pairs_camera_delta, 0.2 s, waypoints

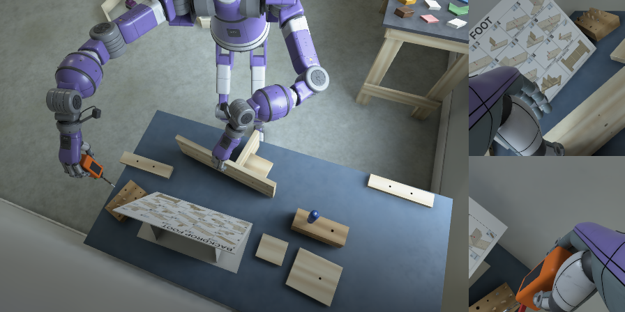R -466 27 973, 8 44 89, -22 88 -41, 35, tips 14 26 124, 21 76 125, 4 77 125, -12 73 121. L -38 6 1132, 8 41 91, 63 -73 27, 44, tips 15 -17 125, 21 -76 126, 4 -76 125, -12 -77 121. Base. Camera 1194, -8 -41 -91

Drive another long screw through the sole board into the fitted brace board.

R: position x=+1 y=-1 z=-1 rotation rx=-0.2 ry=-0.2 rz=-0.4 grip=-14 thumb thumb_x=+6 thumb_y=+48 thumb_z=-28 index index_x=-1 index_y=-31 index_z=-11 middle middle_x=+1 middle_y=-18 middle_z=-6 ring ring_x=+1 ring_y=-3 ring_z=-1 | L: position x=+4 y=+19 z=+43 thumb thumb_x=+1 thumb_y=+0 thumb_z=-1 index index_x=+0 index_y=+0 index_z=+0 middle middle_x=+0 middle_y=+0 middle_z=+0 ring ring_x=+0 ring_y=+0 ring_z=+0 | base forward=+0 left=+0 turn_left=+0.0
